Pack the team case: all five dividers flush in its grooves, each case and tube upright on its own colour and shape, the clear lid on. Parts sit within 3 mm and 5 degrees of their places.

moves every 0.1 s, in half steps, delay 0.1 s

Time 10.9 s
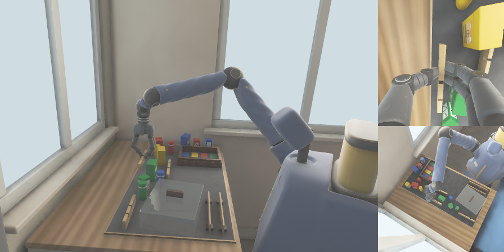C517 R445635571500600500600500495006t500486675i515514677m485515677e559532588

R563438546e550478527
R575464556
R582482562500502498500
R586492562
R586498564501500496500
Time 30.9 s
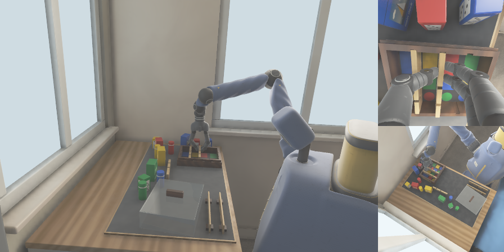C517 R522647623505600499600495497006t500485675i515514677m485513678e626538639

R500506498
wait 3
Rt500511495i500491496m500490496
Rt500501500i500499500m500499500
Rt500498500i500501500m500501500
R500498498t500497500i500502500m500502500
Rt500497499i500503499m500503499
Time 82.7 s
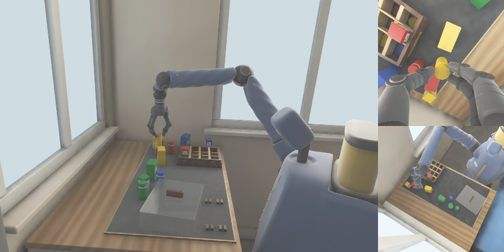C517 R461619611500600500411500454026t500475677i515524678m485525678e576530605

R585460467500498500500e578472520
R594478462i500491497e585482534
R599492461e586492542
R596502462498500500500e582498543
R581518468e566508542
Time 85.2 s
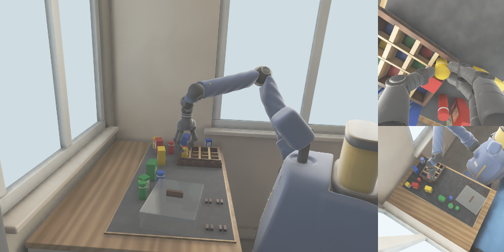C517 R499637596500600500412500453026t500475677i515524678m485525678e606533628

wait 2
Rt500507498i500494499m500495499
Rt500502499i500498499m500498499
Rt500499500i500501500m500501500
R500500498t500498500i500502500m500502500
Rt500497500i500503500m500503500
Rt500497500i500503500m500504500
Rm500503500
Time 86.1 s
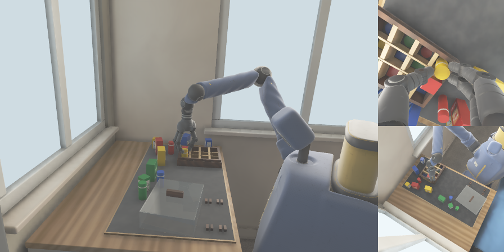C517 R499638596500600500412500453031t500473677i515526678m485527678e606534629

R500494498t500498500i500502500m500501500
R502484500
R501472506t500496500i500504500m500503500
R501460527t500488500i500512500m500511500
R501454551500496500500t500480500i500520500m500520500
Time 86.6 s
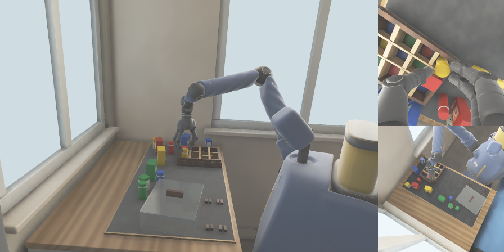C517 R499635597500600500412499453037t500470677i515529678m485529678e607533628

R500462579500484500500t500480500i500520500m500519500e519488495
R501476598502470500500t500487500e515490495
R501488606502458500500e509496497
R501496610502450498500e502498498
R501498610504448499500e494498497
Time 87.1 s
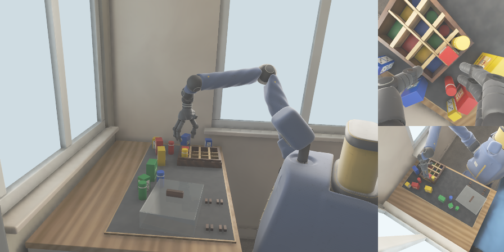C517 R499627620500600499424499436080t500448677i515551678m485550678e612530627

R501498606504448501500m500501500e491498496
R501498598504456501500e489500496
R501498584504466501500
R500498559502480500500
R500498535502490500500e486512510
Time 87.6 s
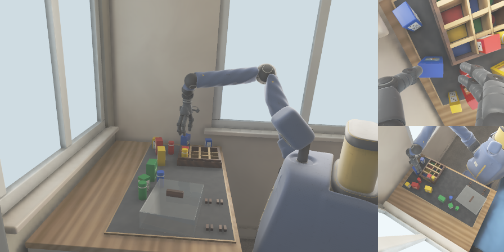C517 R499627648500600499458499409081t500447677i515551678m485551678e611530626

R501498514e490510508
Re495506505
hold
hold
R500506500
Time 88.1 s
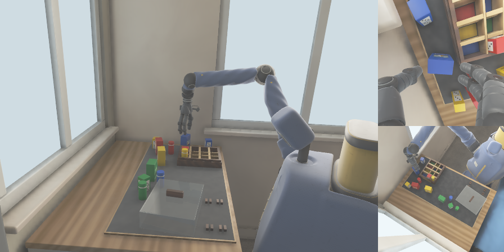C517 R499627654500600500462500408081t500447677i515551678m485551678e610531627

R500516502
R500528502500502500500
R500534498
R500530498
R501520496t500504500i500496500m500496500e496524524
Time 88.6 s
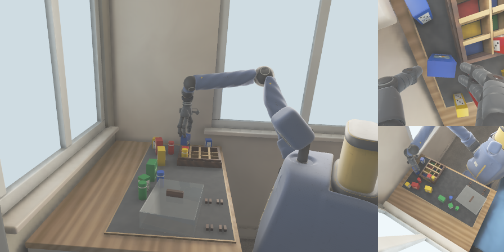C517 R499633654500600500461500408081t500447677i515551678m485551678e610534631

R501508496t500505500i500495500m500495500e496520520
Rm500495500
Rt500505500i500495500m500495500
Rt500505500i500495500m500495500
Rt500505500i500495500m500495500
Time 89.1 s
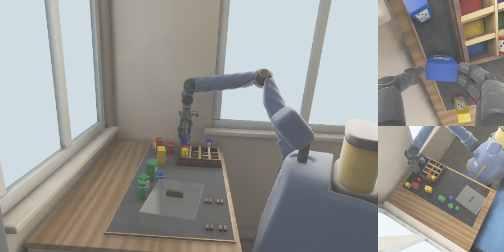C517 R499636654500600500461500408072t500452677i515547678m485546678e610536633

Rt500501500i500495500m500499500
Rt500505499i500497499m500497500
R500486498t500511498i500493499m500493499
R501474496t500516497i500490498m500489498
R502452490502494500500
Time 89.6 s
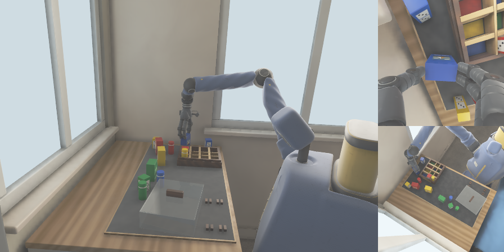C517 R499635654500600500461500408066t500456677i515544678m485544678e610536633

R503436482502488500500t500515497i500488498m500488498
R502434464500482500500
R502446443500476498500e498470465
R502466423500472498500e504472468
R504482409500470500500e510480479
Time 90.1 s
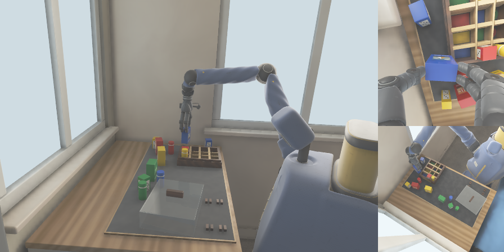C517 R499621645500600501477501403065t500456676i515544678m485544678e611529625

R506494412498474500500e510488490
R504500423498480500500e503494494
R501504447498488500500
R501506470500494500500
R501504486
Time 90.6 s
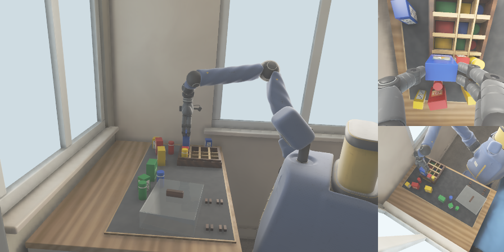C517 R500621626500600501495501400065t500456676i515544678m485544678e613525621

hold
R500496498498500500500
hold
hold
R500500498
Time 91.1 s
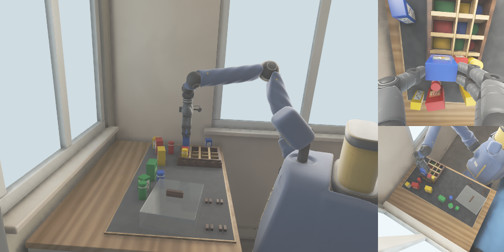C517 R500622625500600500496500400065t500456676i515544678m485544678e613525622

R498506498
R498510498
R500512498
R502518498
R502528498
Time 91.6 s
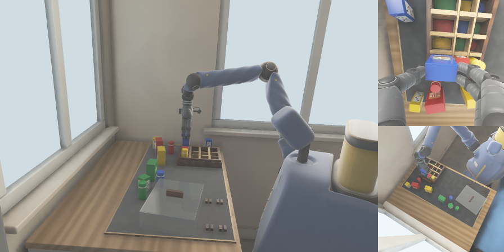C517 R500625625500600500496500400065t500456676i515544678m485544678e613526623

R501532496
R499532496e495528530
R501524496e494532533
R502516498e495528530
R502506498
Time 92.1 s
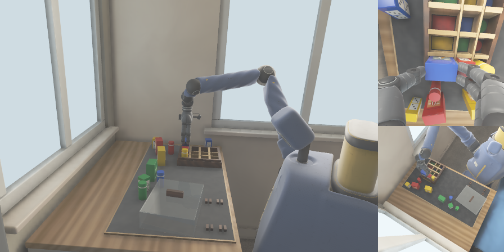C517 R500634625500600500496500400065t500456676i515544678m485544678e612532629

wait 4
Rt500507499i500494499m500494499
Rt500499500i500499500m500499500
Rt500498500i500502500m500502500
Rt500498500i500503500m500503500
Rt500497500i500504500m500504500
Rt500495500i500505500m500505500
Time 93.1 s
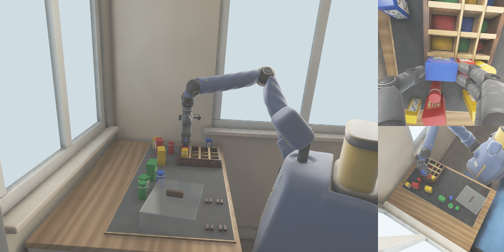C517 R500634625500600500496500400070t500454676i515546678m485546678e612533631

Ri500503500m500503500
R501498496
R501494496
R500482498
R499470494t500507500i500493500m500493500
R495460483500496500500t500512500i500488500m500488500
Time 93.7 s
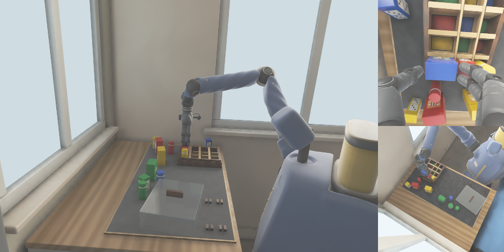C517 R500633625500600500496500400077t500449676i515549678m485549678e612533631

R486462467500492500500t500512500i500488500m500488500
R476476443500490500500t500503500i500498500m500498500
R467490423500486500500t500501500i500499500m500499500e463488471
R461496410502482500500t500503500i500498500m500498500e455488466
R459496401502480500500t500509498i500493499m500493499e451490465
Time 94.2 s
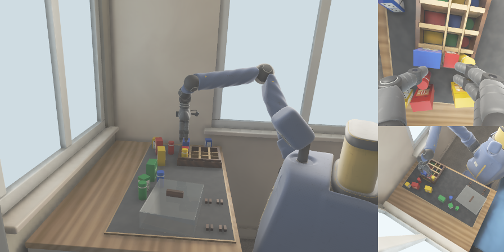C517 R495627614500600500504500400058t500459677i515540678m485540678e607529624

R457498401500476500500t500501500i500499500m500500501e449492466
R457498403498474500500t500505499i500496499m500496499e448494464
R457496403498472502500t500497501i500501501m500501501e450496463
R459496401500472502500e451496459
R459496401500472500500e447496454
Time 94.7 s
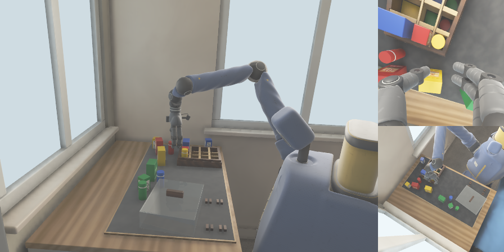C517 R483627587501600501527500404048t500465676i515535678m485535678e593525612

R459498401498470500500t500499500e446496452
R457498403498470502500e450498450
R459498403500470502500e450498448
R459500401500472502500e447500446
R457500401500472502500e447502444
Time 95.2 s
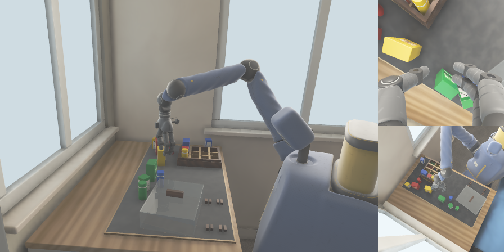C517 R471627560501600501553500415052t500462676i515537679m485537678e578523596

R459502403500474500500e448506440
R459504403498476500500e448508438
R459508403498478502500
R460512407500482502500
R464516418500486502500
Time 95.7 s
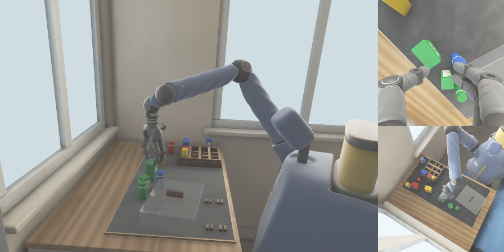C517 R459628533501600501572500431052t500463676i515537679m485537678e564524577

R473520434500488502500
R484520463
R493516482
R499506494498498500500
R503500496
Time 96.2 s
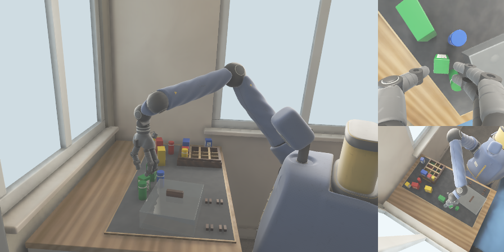C517 R453634519500600501578500437052t500463676i515537679m485537678e555527568

hold
hold
hold
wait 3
R502508502
R504520503
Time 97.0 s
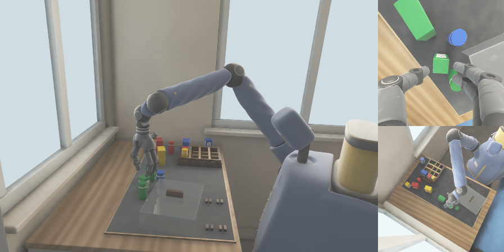C517 R453634519500600500578500438052t500463676i515537679m485537678e555528569

R502532502
R500538500e486516510
R500534498
R503522496t500504500i500495499m500495499
R502510498502502502500i500494499
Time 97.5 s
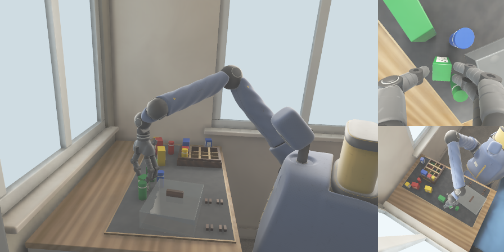C517 R453643519501600500578500438052t500463676i515537679m485537678e553531572

Rt500504501i500494500m500494500
R500498498500500500500t500504500i500495500m500496500
Rt500505500i500496500m500496500
Rt500506500i500495500m500495500
Rt500502500i500499500m500499500
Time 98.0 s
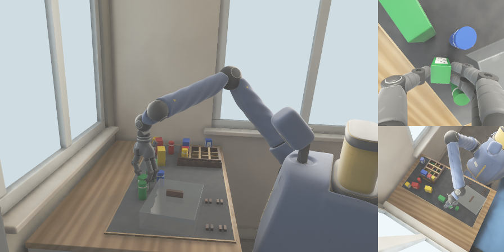C517 R453644519500600500578500437040t500468677i515530678m485531678e552531572

R501496496t500506498i500495499m500496499
R501486496t500510496i500492497m500492497
R502470498t500512496i500490497m500491497
R506444503500504500500t500512496i500490497m500490497
R510422510500510500500m500491498
R520410524500514500500t500512497
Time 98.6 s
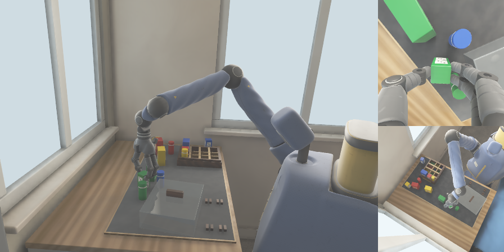C517 R453638520500600500577500436037t500469676i515529678m485529678e555529571

R531408542500516500500
R542420558500520500500e560464517
R550434570500522498500e562468529
R557450577500524498500e559478543
R558462584502526498500
